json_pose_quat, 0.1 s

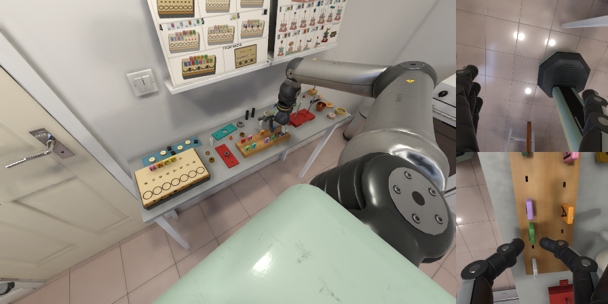R 448 -592 88, 5 -1 -100, 99 -16 6, 18, tips 0 -19 145, 23 103 129, 0 17 146, -23 103 129. L 368 364 261, 0 0 -100, 0 -100 0, 126, tips 0 76 145, 23 -74 147, 0 -74 147, -23 -74 147. Base. Head -37 51. Camera 114 -47 660, 50 -38 -77, -61 -80 0
{"right": {"position": [0.448, -0.592, 0.088], "rotation": [0.022, 0.761, 0.648, 0.016], "gripper": 0.018, "thumb": [0.000, -0.019, 0.145], "index": [0.023, 0.103, 0.129], "middle": [0.000, 0.017, 0.146], "ring": [-0.023, 0.103, 0.129]}, "left": {"position": [0.368, 0.364, 0.261], "rotation": [0.000, 1.000, 0.000, -0.001], "gripper": 0.126, "thumb": [0.000, 0.076, 0.145], "index": [0.023, -0.074, 0.147], "middle": [0.000, -0.074, 0.147], "ring": [-0.023, -0.074, 0.147]}, "base": [0.000, 0.000, 0.000], "head": [-0.651, 0.883]}

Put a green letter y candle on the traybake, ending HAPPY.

{"right": {"position": [0.449, -0.592, 0.067], "gripper": 0.016, "thumb": [0.000, -0.017, 0.145], "index": [0.023, 0.102, 0.129], "ring": [-0.023, 0.102, 0.129]}, "left": {"rotation": [0.000, 1.000, 0.000, 0.000]}}
